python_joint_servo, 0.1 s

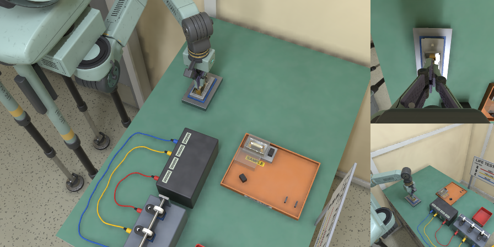R joints -95 104 65 130 63 99 50, 515 142 73, 0 0 -100, 100 -1 0, 0. Torso joints 576. Base. Camera 870 -547 1118, -27 43 -86, 90 43 -7
arm.servo_j([-1.666, 1.823, 1.134, 2.276, 1.091, 1.722, 0.880])
arm.gripper.move(0.000)
torso.move(0.576)
base.move(0.000, 0.000, 0.000)

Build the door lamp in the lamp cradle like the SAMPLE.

arm.servo_j([-1.663, 1.838, 1.105, 2.254, 1.063, 1.742, 0.885])
arm.gripper.move(0.040)
